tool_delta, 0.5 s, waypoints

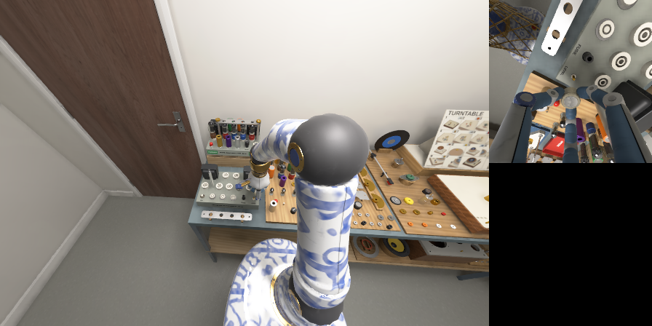R 60 633 395, 2 100 3, 3 -3 100, 22, tips 0 -19 145, 17 10 146, -16 10 146. Base. Head 3 48. Camera 1613, 0 74 67, 100 0 0

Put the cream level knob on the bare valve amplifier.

R516499511500501502485t500526484i466482474m532480475 B500500500
